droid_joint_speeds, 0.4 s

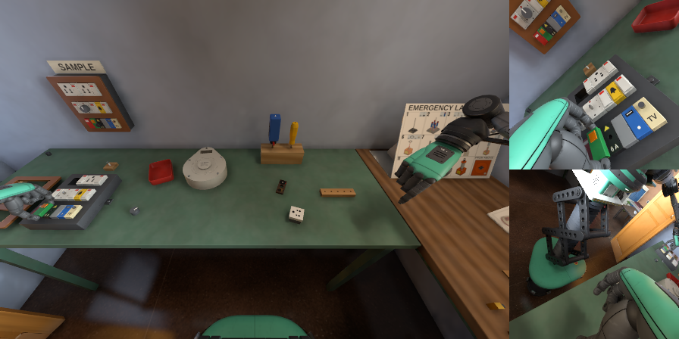R joints 69 70 -59 76 114 -109 -110, 415 -420 174, -2 -2 -100, -51 86 -1, 43, tips 15 7 125, 15 87 125, 7 44 74, -10 40 66, -22 39 59. L joints 81 85 -103 56 135 -36 -52, 441 689 62, 1 5 -100, -100 0 -1, 26, tips 15 -17 124, 15 -71 125, 7 -45 63, -10 -43 56, -22 -42 51. Torso joints 260. Base. Head 0 38. Camera 133 0 537, 72 0 -70, 0 -100 0

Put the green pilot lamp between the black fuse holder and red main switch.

[0.00, 0.00, 0.00, 0.00, 0.00, 0.00, 0.00, 0.55, 0.000, 0.000, 0.000, 0.000, 0.000, 0.000, 0.000, 0.000, 0.000, 0.000, 0.000, 0.000, 0.000, 0.000, 0.000, -0.02, -0.02, 0.00, -0.03, 0.04, 0.00, -0.03, 0.87, -0.005, 0.058, 0.012, -0.007, -0.055, 0.014, 0.000, 0.000, 0.000, 0.000, 0.000, 0.000, 0.000, 0.000, 0.000, 0.000, 0.000, 0.000, 0.000, 0.00, 0.00]
